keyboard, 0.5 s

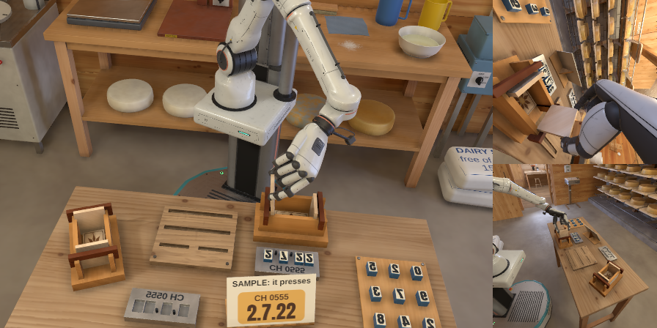R 131 895 940, -69 72 4, -7 -1 -100, 48, tips 21 19 177, 21 114 178, 9 64 90, -14 60 80, -31 60 72. Base. Camera 1074, 4 66 75, 100 -6 0

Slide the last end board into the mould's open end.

> d10 f5 j5 x15
